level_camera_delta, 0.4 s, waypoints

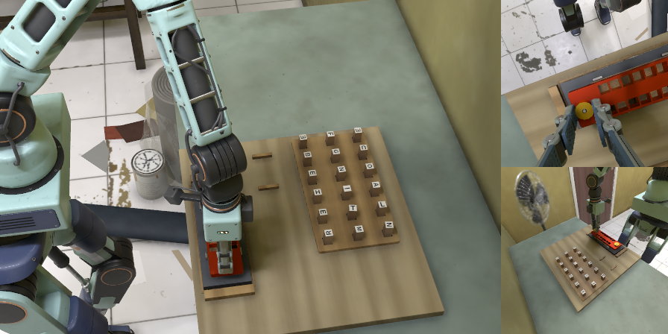R -51 1080 655, 0 100 0, -5 0 100, 26. Base. Camera 1162, 0 78 62, 100 0 0

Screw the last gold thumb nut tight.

R500500500500566500510 B500500500
